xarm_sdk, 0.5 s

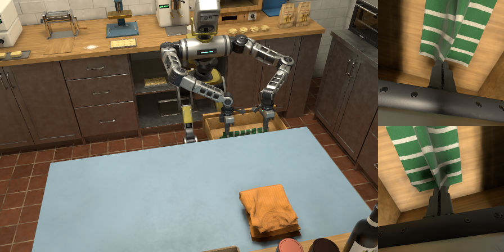R 471 39 768, 11 0 -99, 99 1 11, 2. L 470 266 768, 12 0 -99, -99 -1 -12, 2. Base. Camera 1832 -397 1932, -78 12 -62, 18 98 -2
right.set_servo_cartesian([470.9, 39.3, 767.8, 173.4, -0.1, 90.4])
right.set_gripper_position(17)
left.set_servo_cartesian([470.3, 265.9, 768.5, -173.2, -0.1, -89.5])
left.set_gripper_position(15)
base.move(0.0, 0.0, 0.0)

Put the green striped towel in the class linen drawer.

right.set_servo_cartesian([442.9, 39.1, 742.0, 173.5, -0.1, 90.4])
right.set_gripper_position(0)
left.set_servo_cartesian([442.3, 266.3, 743.1, -173.3, 0.0, -89.5])
left.set_gripper_position(6)
base.move(0.1, 0.0, 0.0)
